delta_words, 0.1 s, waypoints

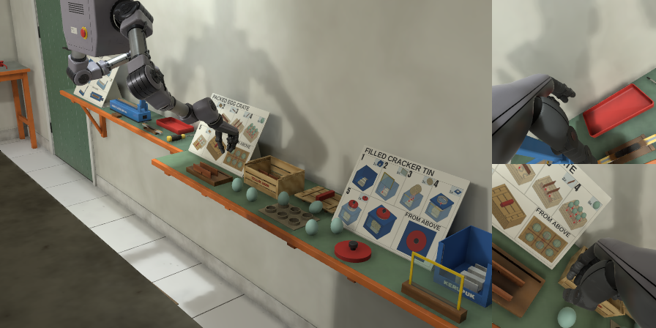R -77 795 2171, 3 100 0, 76 -2 65, 15, tips 15 32 125, 22 62 126, 5 61 125, -11 40 66, -27 38 59. L -482 716 2927, 0 100 0, -74 0 -67, 96, tips 15 12 123, 26 -105 124, 5 -106 125, -16 -106 122, -40 -102 103. Base. Camera 956, 0 37 93, 100 0 0

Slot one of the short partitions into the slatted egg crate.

R left 24 up 4 tipaway 0 open 1t500500500i500500500m500501500r500500500l500499500 L right 0 tipaway 0 B500500500
